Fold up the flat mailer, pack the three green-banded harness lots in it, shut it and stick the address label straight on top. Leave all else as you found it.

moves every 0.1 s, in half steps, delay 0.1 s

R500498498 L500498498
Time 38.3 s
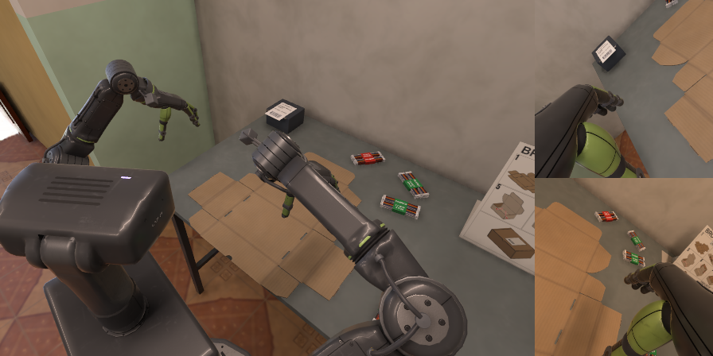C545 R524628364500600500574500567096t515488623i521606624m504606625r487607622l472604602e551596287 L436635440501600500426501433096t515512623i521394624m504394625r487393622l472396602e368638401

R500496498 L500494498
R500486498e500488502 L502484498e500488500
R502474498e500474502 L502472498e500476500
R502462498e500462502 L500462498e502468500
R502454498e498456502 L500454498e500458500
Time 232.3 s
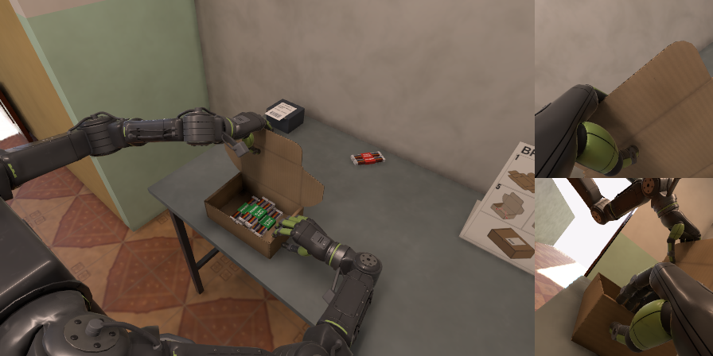C545 R514670367439564546447424537024t515528624i521567626m504567626r488565621l472568609e517640281 L499629416528591531439542433026t515473624i521432625m504432625r488432622l473430609e398616404

Rm500491498 L482502479517500483500t501488497i500507498m500504498
Ri499491498 L474504470526500474500t502477493i500512497m500507498r500505500l500506500
Rm500490497 L476506474530500470500t504467485i499518493m500510496r500505500
Rr500499500 L483506483535500467500t504471486i499516494m500509497l500503499e470540496
Ri500491498 L491506491539500461500t503475486i500513494m500506497l500505499e473542492
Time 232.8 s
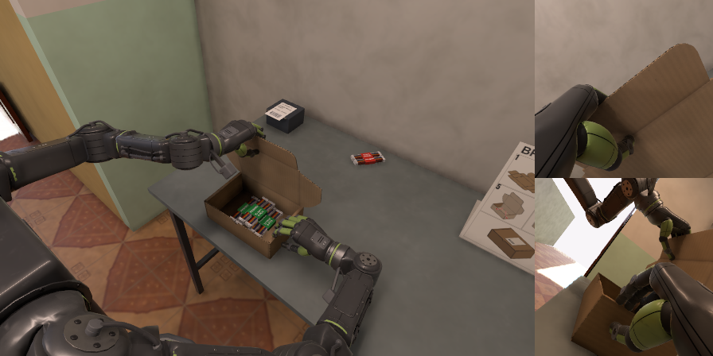C545 R514670367439564546448424537023t515528624i521566626m504566625r487565621l472568609e517640281 L495630411543576548448565444000t516457620i520444622m504441622r488438622l473435609e391625404

L496506500544500455500t503475486i500515494m501505499r500504500l500504499e477544488
Ri500490497 L503506508546500455500t503477488i500514495r500504500l500503500
L511506517539500461500t502480491i499513496m500504500r500504500
Rm500490497 L518506527526502472500t501485494i499509497m500502500
L525508536516502481500t500492497i499506498m500501500l499500500e517502491
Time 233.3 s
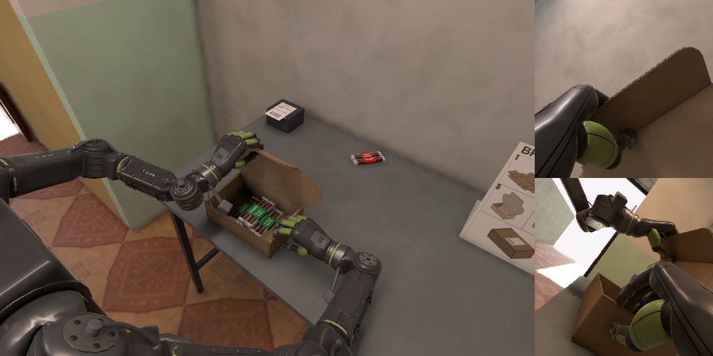C545 R514670367439565546448424538023t515528624i521566625m504566625r487565621l472568609e517640281 L496630412561538569474592472000t516456620i521444623m505444622r488442622l473438609e389633401

Rr501500500 L531510545511500487500t500498499i500503499m500501500
Ri499491498 L532514547509500487500t500503501i500501499m499500500
Rr500501500 L531516545511500487500t499506502i501500500
L527520540511500487500t499508503i500499500m500499500
Rr499501501 L525524538513500487500t499506503i500502500m501501500r500501499l500500501
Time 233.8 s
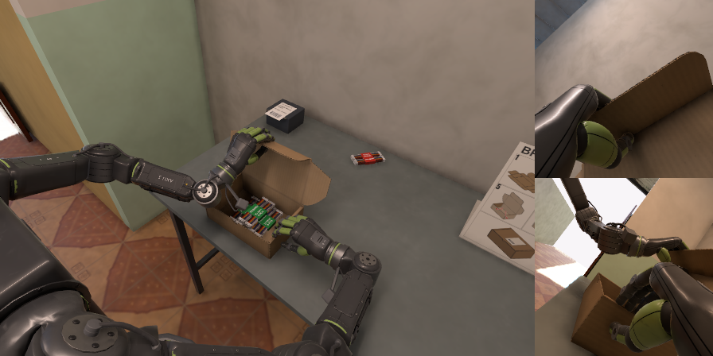C545 R514670367439565546447424538022t515528624i521566625m504566625r488565621l472568609e517640281 L504632423566519573486598486000t516457621i521442624m503442624r488443622l472438609e396634397

L525530536513498485500
Rm501490498 L523534536513498485500t500503501i500501500m500500501r500502499
L516530525511500489500r500501500l500502500
Ri500490498 L507518513t500505502
Rr500500499 Lt500506502
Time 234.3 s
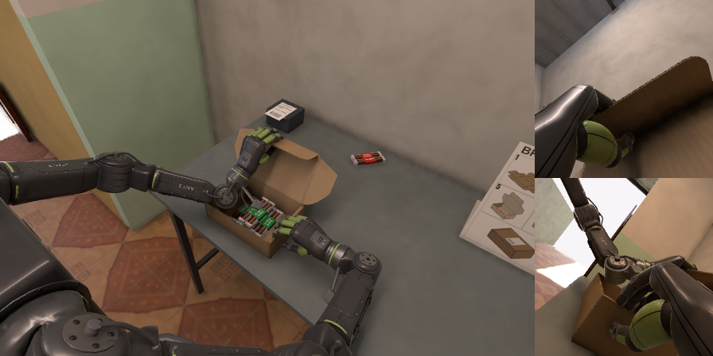C545 R514670367439565546447424538023t515528624i521566625m504566626r487566622l472568609e517640281 L510637431568503573497600498001t515457621i521441625m504441625r487442622l472437610e406635390

Ri500490498 Lt500507502l500502499
L492500495492498505500t500503501i500501500r500501500l500501500
Rm500490497 L483486483483498515500t500499500i500499500r500499500l500499500
L474474472476498520500t500499500m500499500e445492542
L469470463474498522500t500500499i500499500m500498500r500499500l500497500e449488538
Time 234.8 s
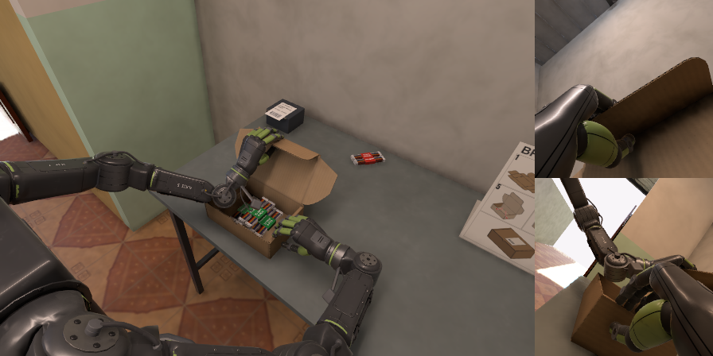C545 R514670367439564546448424537023t515528624i521566626m504566626r487566621l472568609e517640281 L508635428567514573491599490003t516458622i521440625m504441625r487441623l472438610e399634396

L467472459474500522500t500500499i500501500m500501500r500501500l500499500
Ri499490498 L465480455480502519500t500502500i500499500m500499500r500499500l500498500
L465490455487500513500t500503501i500497500m500497500r500497499l500497500
L465496455491500507500t500504501i500496500m500496500r500496499l500495500
Ri499490497m500490497 L465500455494500506500i500497499l500498500e482506503
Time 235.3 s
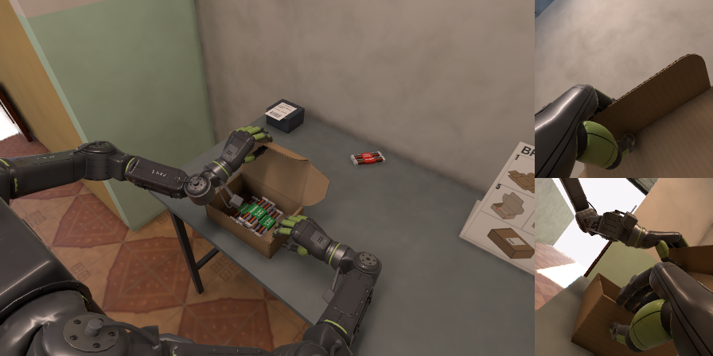C545 R514670367439564546448424538022t515528624i521566626m504566625r487566621l472568609e517640281 L499631417562537569475593473008t516460622i521437625m504438625r487438622l472434610e389634400

L463500455496500504500t499508501i500495499m500496499r500493500l500496500e484506503
L465500455498500502500t499509502i500495500m500496500r501494500l500498500e486510499
L476500470498500502500t500509502r501496500
Lt500506501m500499500r500500499
L498500500i500501500r500501500
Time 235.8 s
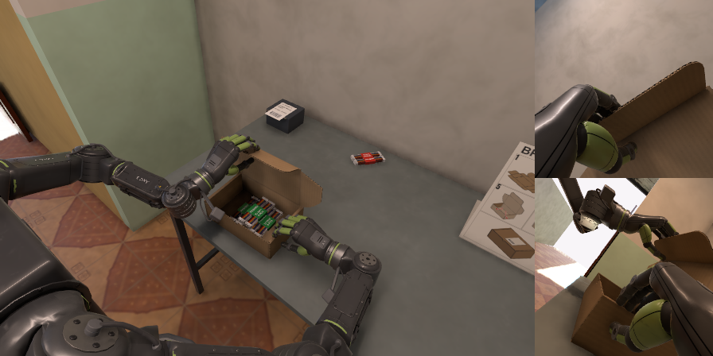C545 R513670367439565546447424537022t515528624i520565625m504565625r487566621l472568609e517640281 L492631406562541567473591470024t515470624i521430625m504431626r488431622l473430610e386636400

Ri500490498 Lt500502500i500502500
Lm500501499
Li500503500m500502499
Ri500490497 L502500502
L502502502
Li499503500m500502500
hold
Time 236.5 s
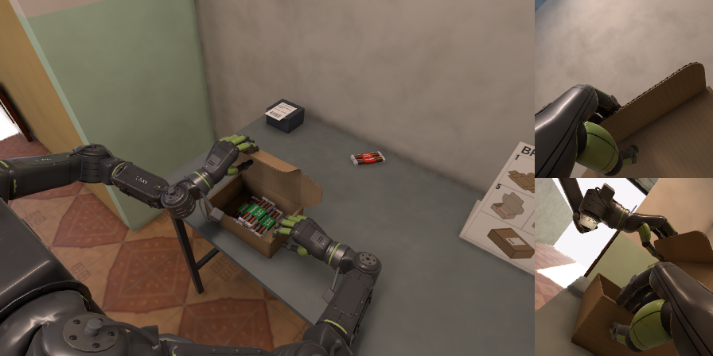C545 R514670367439565546447424538022t515528624i521565625m504565625r487566621l472568609e517640281 L492631406562541567473591470027t515473624i521431626m504432625r488432622l473430610e386636400

hold
Lm501502500
Li500503499
Rm501491497 L500498500t500503500i500500499m501499500r500498500l500497500
Ri500491498 L498490498496500504500i500499499
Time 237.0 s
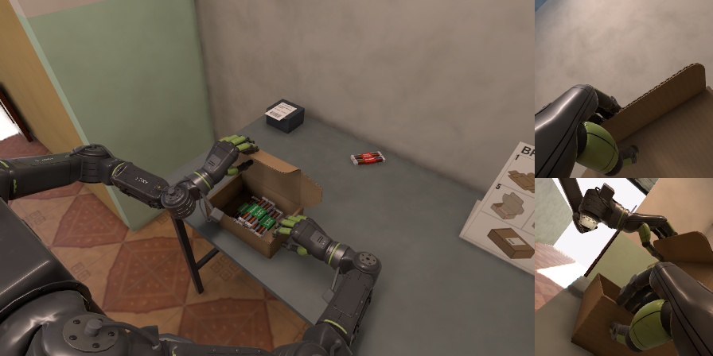C545 R514670367439565546447424538022t515528624i521565625m504565625r487566621l472568609e517640281 L492631406562541567473591470026t515473624i520432626m504432625r488432622l473430610e386636400

L496476496491500507500t500504501i501497500m500496500r500497500l500497500
L491462487491500509500i501497500m499497500
L484454477491500509500t500502500
Rm500491498 L471448466491500509500i500499500e509478509
R494520498i499490498 L451452456485502509500r500499500l500499500e499480512
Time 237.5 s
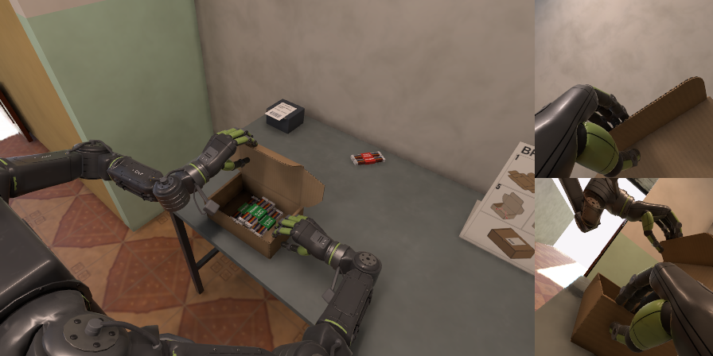C545 R514670367439565546448424538022t515528624i522565625m505566625r487566621l472568609e517640281 L490625403559549565467587464034t515478625i521429625m504429625r488429622l473427610e387633401

R494504498 L419472456469508508500e469494512
R496486498 L400490470451512508500m500499500e437506515
R498466498i499492498 L415500511441514509500e412496523
R506448494496502498500t500499500i499497499m500497499l500501500 L438502551435516507500t500501500i500499500
R521440488494506498500i500506501m500505501 L450502578431518507500e386484515
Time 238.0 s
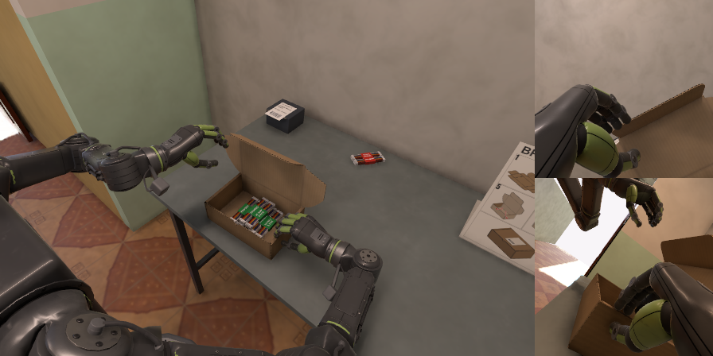C545 R514666367440566544447425540014t515528624i521557624m504558623r487566621l472568609e518638278 L471619395558571539457568441035t515478624i521429625m504428625r488428622l473426610e376631406

R542444479488514497500t500498500i501510502m500509502r500502500l500502500 L455502591429520507500r500499500l500499500e400498500
R576450474470530498500m500508502 L460504595433520505500e422494498
R604454474456546499500t500498500i500506501m500506501r500502500l500502500 L468508598438518503500m500499500
R595456489452554502500 L486518597450514500500
R574456508453554506500t500498500i500503500m500503500r500502500l500502500e520442475 L506530601460510499500t500501500i500499500
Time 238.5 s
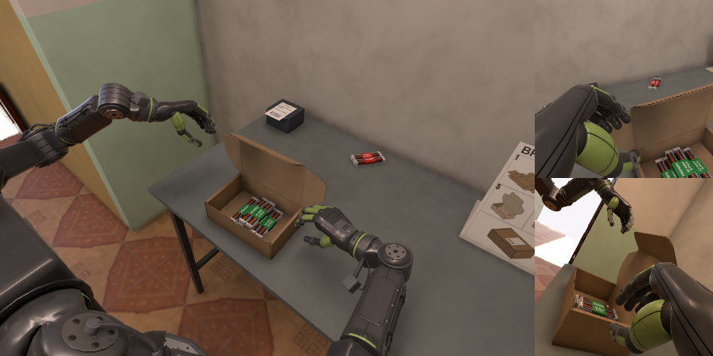C545 R533652361452578540461440570026t515526624i521567626m504567625r487568621l472570609e526625266 L460622420556579476441517421036t515479624i521428625m504427625r488427622l473425610e352627408

R553458520457550513500e517448491 L526548602468508500500
R544456526460550519500t500497500i500503500m500503500r500503500l500502500e514454501 L536552599474506500500
R536458527462550523500l500502500 L527536562486502499500
R532454527466550527500t501497500i500503500m500503500r500502500l500503500 L509512519496500500500
R515454533471550532500l500502500
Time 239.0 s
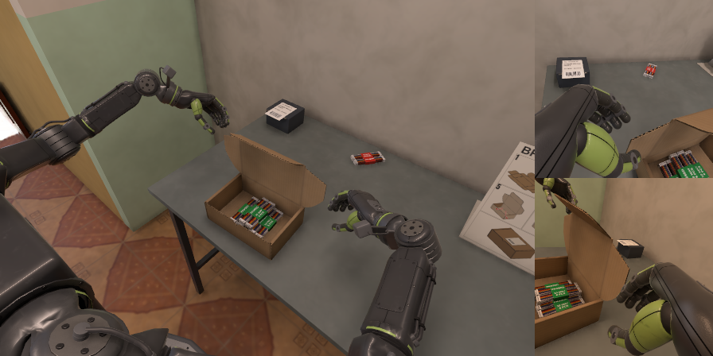C545 R547641367454583530508470595033t514523624i521571626m504571625r487571621l472573609e529613266 L466632441555570455436500423038t514479624i521427625m504427625r488427622l473425610e362627408

R498454548477550536500t500498500i500502500m500502500r500502500l500502500
R477458568479550538500t500498500
R464462579483548539500
R472474554490532525500
R489488517
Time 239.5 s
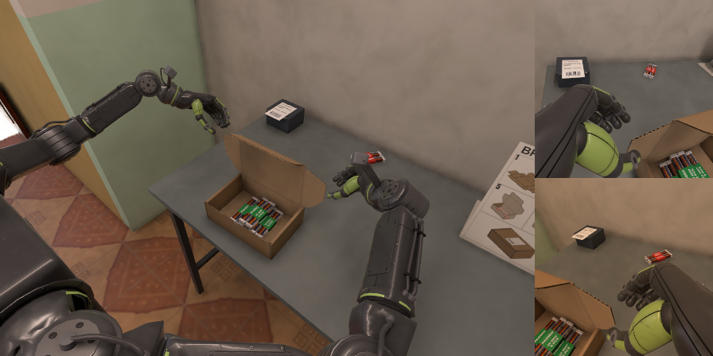C545 R544631381442573537550496586038t515521624i521573626m504573625r487574621l472575609e530607273 L466632441554571455436500423038t514480624i521427625m504427625r488427622l473425610e362627408

hold
R498498496
hold
hold
R496500502
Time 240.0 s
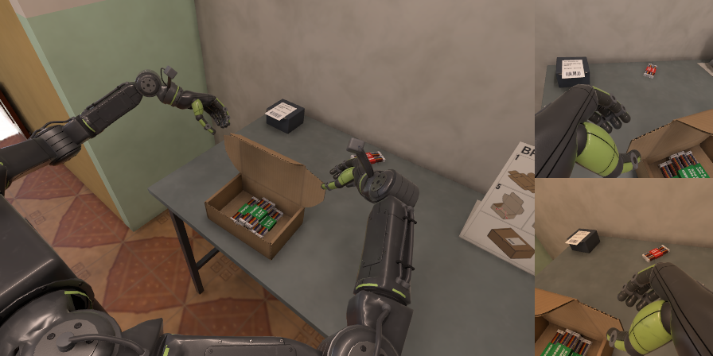C545 R543629383441571539555500584038t515520624i521573626m504573625r487574621l472575609e530606274 L466632440554571455436500423038t514480624i521427625m504427625r488427622l473425610e362627408

R494500502 L496496500
hold
hold
hold
R485518511t500501500i500499500m500499500r500499500l500499500e499502510 L517518487t501499500r500501500l500501500
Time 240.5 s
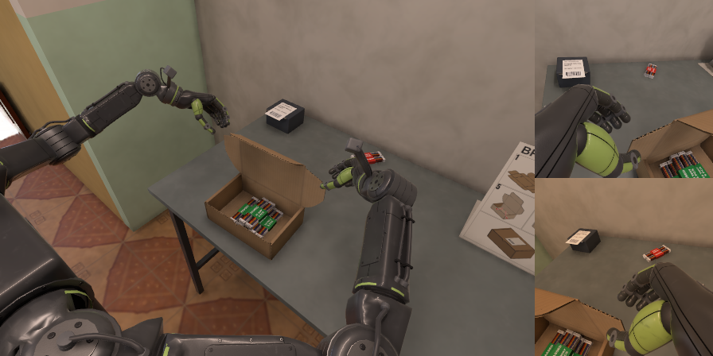C545 R542630384441571539555500584038t515520624i521573626m504573625r487574621l472575609e530606274 L465632441554571455436500423038t514480624i521427625m504427625r488427622l473425610e362627408

R472536522498500502500t500506499i500496499m500498499r500497500l500497500e498508522 L534536477498498502500t501495500i500502500m500502500r500502500l500502500
R470540526t500503500i500497500m500497500e496514522 L536542473t500497500i500503500m500503500
R474532520t500504500i500498500m500499500r500496500l500497500e497512516 L528532478t500496500m500502500r500504500l500504500
R475526514i500498500m500497500l500498500 L522528478i500504500m500503500
R477518508500500500500t500503500m500499500 L516518481t500496500i500502500m500501500
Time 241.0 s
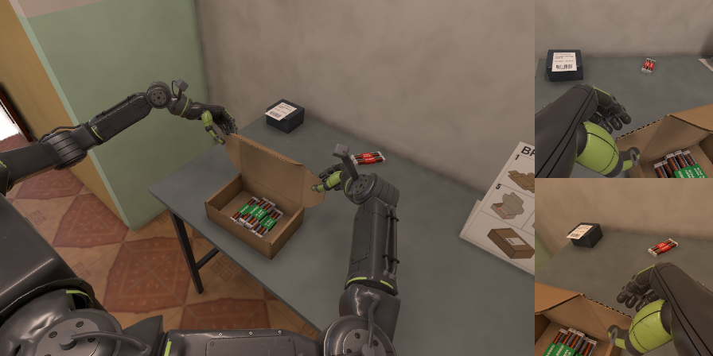C545 R536638389440570538555501584031t515525624i521570625m504571625r487570621l472572609e530609277 L473640436554571455437498422031t515475624i521429625m504429625r488430622l473428610e366632406

R486510505t500500501m500498500 L507510489t500501500i499500500
Rt500504500i500498500 Lt500495499i500502499m500502499
Rt500499500i500500501 Lt500501500i500501500m500501500
Rt500505500i500496500m500495500r500496500l500495500 Lt500497500i500504500m500505500r500506500l500505500
Rt500504500i500495500 Lt500498501
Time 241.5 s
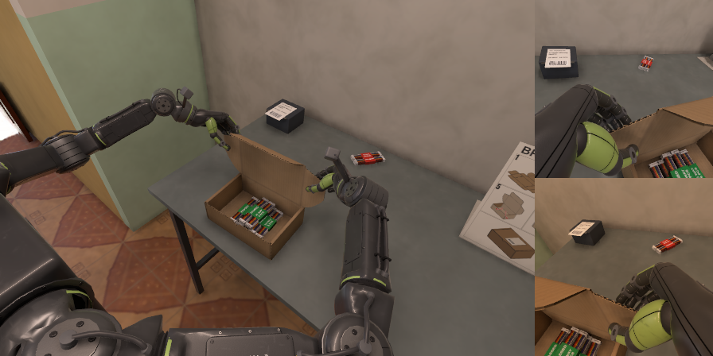C545 R534641390440570538555502584026t515527624i521568625m504569625r487569621l472571609e530610278 L475643434554571455437498422025t515472624i521432625m504432625r488432622l473429610e367633406

Ri500494500m500495500r500496500l500495500 Lt500497500i500504500m500505500r500506500l500505500
Rt500504500i500495500m500495500r500496500l500495500 Lt500496500i500504500m500505500r500506500l500506500
Rt500504500i500494500m500495500r500496500l500495500 Lt500496500i500504500m500505500r500506500l500506500
Rt500504500i500494500m500495500r500496500l500495500 Lt500496500i500504500m500505500r500506500l500506500
Rt500505500i500494500m500495500r500495500l500495500 Lt500496500i500504500m500505500r500506499l500506500
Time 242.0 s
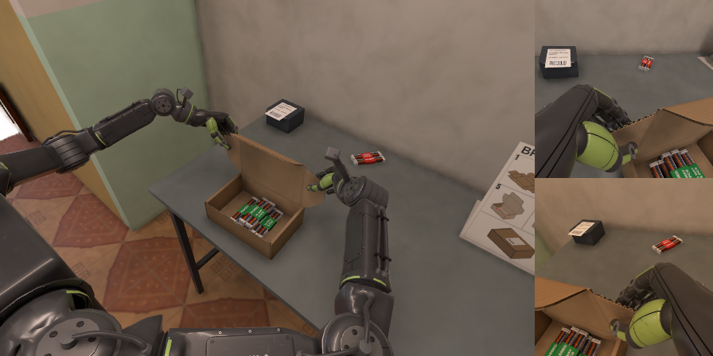C545 R534641390440570538555502584011t515534625i521559626m504560625r487562621l472562609e530610278 L475643434554571455437498422014t515468624i521438625m504440625r488442622l473439610e367633406

Rt499505500i500494500m500495500r500495500l500495500 Lt500496500i500504500m500505500r500506499l500506500
Rt499505500i500494500m500495500r500495500l500495500 Lt500496500i500504500m500505500l500505500
Rt500505500m500495500r500495500l500495500 Lt500496500i500504500m500505500r500503500
Rt500503499i500496499m500500499r500492500l500493500 Lt500495500i500505500m500505500
Rt501508497i500494498m500500499 Lt499500500i500505500r500499500
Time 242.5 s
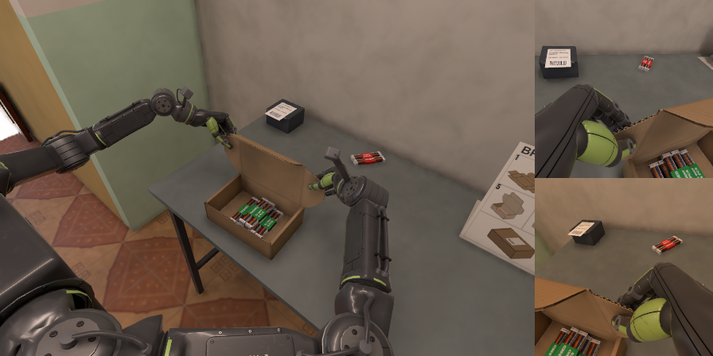C545 R534641390440570538555502584001t515538625i521553627m504554626r487555621l472555609e530609278 L475643434554571455437498422003t515463625i521444625m504446626r488448622l473446610e367633406

Rt501514494i499492496m500498498 Lt500498499i500502500m500501499r500501500l500503500
Rt502516494i499492496l501499500 Lt500492497i500502498m500502498
Rt501517494i499491496m500497499r501497499l501499500 Lt501486496i500503498m500503498r500502499
Rt501515495 Lt501484495i499506498m501505498r500502499
Lt501486495i499506498r501503499
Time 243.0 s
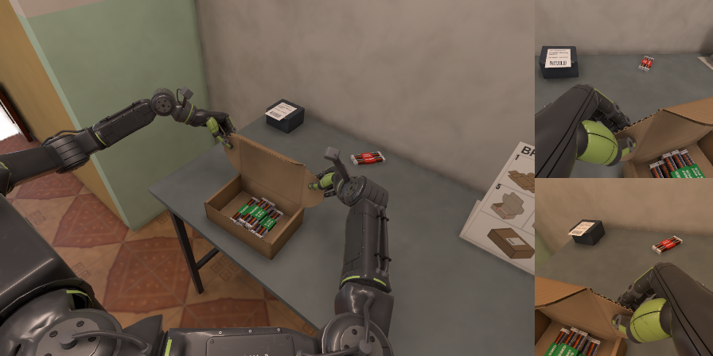C545 R534641390440571538555502584000t515539624i521553626m504553624r487551622l472550609e530610278 L475643434554571455437498422000t515461624i521446625m504448625r487449622l473449610e367633406

Li499507497m501506497r501502499l500501500
Lr501503499
Lr500502499
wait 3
R498496498 L498496498
R498496496
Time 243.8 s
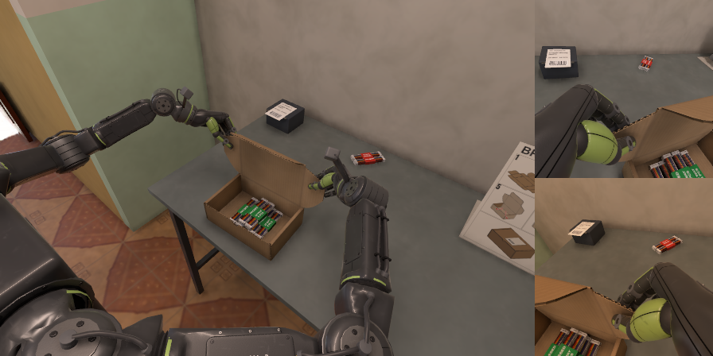C545 R534641390440571538555502584000t515539624i521553626m504553624r487551622l473549609e530609278 L475643434554571455437498422000t515461624i520447625m504448625r487449622l473450610e367633406

hold
R498496498
hold
Rr501496498
R494498496500510498500 L494498494500492500500e498512494
R489498487500526498500 L489498483500476500500e485524487
R481498480502536498500 L484498475502464498500
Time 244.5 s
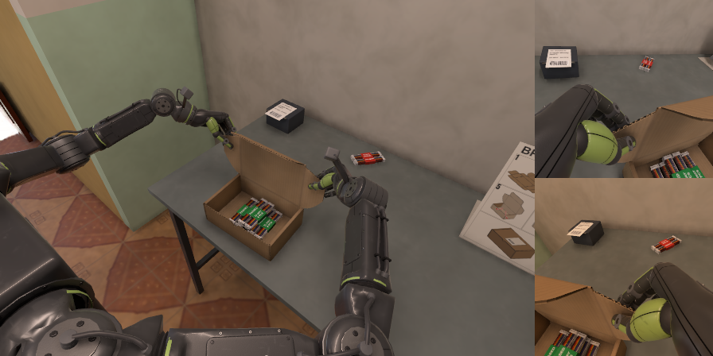C545 R534641390443571541559501581000t515539624i521553626m504552624r487550622l473549609e530608274 L475643433556571457441498420000t515460624i520447625m504448625r487449622l473450610e366635405

R476498478502540498500e503486462 L484498473502458498500
R475500480502542498500e498508470 L488498473502458498500
R477500484502544498500e497516484 L494498473500456498500
R475500488502546500500 L496500472500456498500
R467502489502556500500 L501502462500448498500
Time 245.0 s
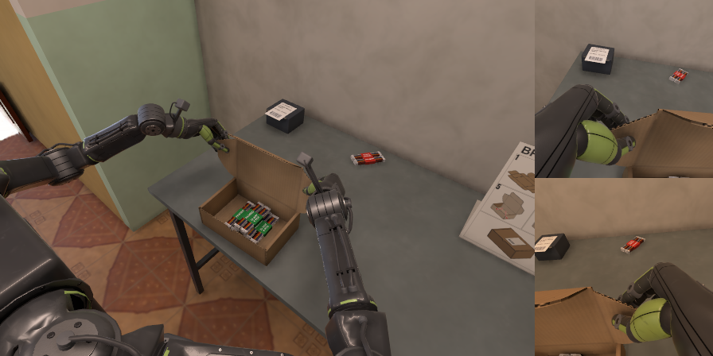C545 R530641385463571560584498553000t515539624i521553626m504552624r487551622l473550609e530608266 L472643428569571484476501403000t515460624i520447625m504448625r487448622l473450610e364643400

R454502492504566500500 L506502454500436496500
R448502500506568498500 L516504449500432494500
R443502512506564498500 L526504450500436494500e606524452
R445506514508550499500 L528508452502450494500e589514459
R447510510508532499500t500511495r500499500l500499500 L523512460504468494500
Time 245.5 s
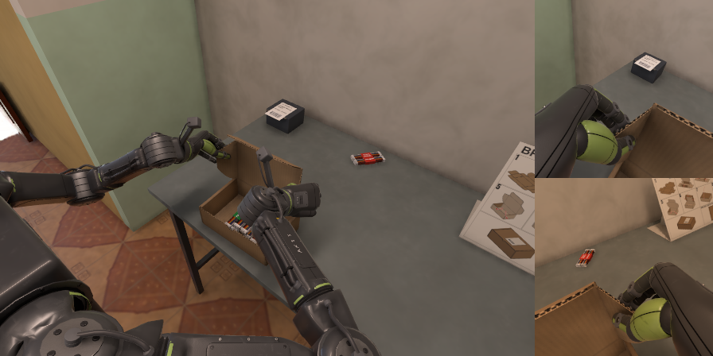C545 R521641384504568573600497498000t517541624i521558627m504553625r488547621l473549609e527619284 L473643419569568526533503406000t517460624i520443626m504447625r488451621l473450610e385651389

R450518496510514495500e485526533 L509522459507488492500t499489496i500510497m500506498
R455528484513498493500t499511495 L497530456511502491500t499488496
R462538479513490491500 L489540457513510491500e458536475
R465544481513486491500 L489544463513514491500e448536474
R469548484511486491500 L491548467513516493500e445530480
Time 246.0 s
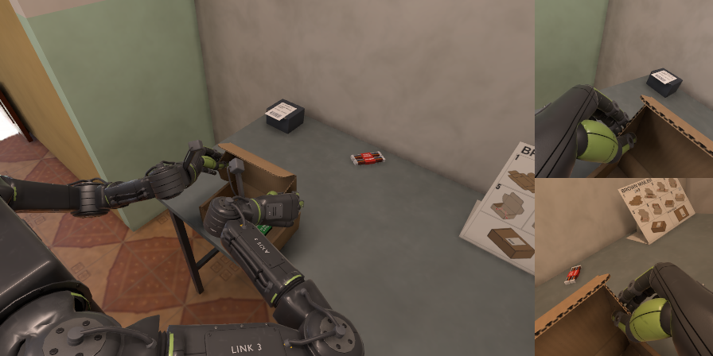C545 R515645379517557580598489487001t518543623i522562628m504556626r488547621l473548609e525625282 L471647411571557541543510410001t518457623i521438627m504444627r488451621l473450610e380658383

R471552486511486491500 L490550471513514493500e445522486
R475554488509486491500e483544463 L492552475511514493500
R477552490509484491500e477550456 L494550477513514493500
R479550488511486489500e477546458 L496550478515516493500
R481550488511486489500e477542462 L496550478515516493500
